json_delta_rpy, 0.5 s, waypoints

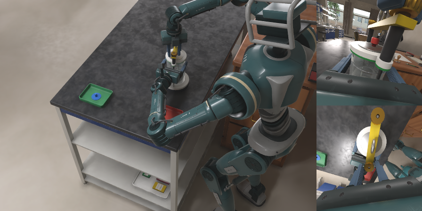R 459 104 253, 0 0 -100, -60 -80 1, 34. L 490 54 148, 34 -94 1, -94 -34 0, 89. Base. Camera -422 1081 1415, 47 -46 -76, -72 -69 -3

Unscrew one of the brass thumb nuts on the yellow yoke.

{"right": {"position": {"x": -0.2, "y": 0.6, "z": 0.6}, "rotation": {"roll": 0.0, "pitch": -0.5, "yaw": -60.3}}, "left": {"position": {"x": -0.2, "y": 0.2, "z": 0.3}, "rotation": {"roll": 0.7, "pitch": -0.4, "yaw": -0.1}, "grip": 0.73}, "base": {"forward": 0.0, "left": -0.1, "turn_left": 0.0}}
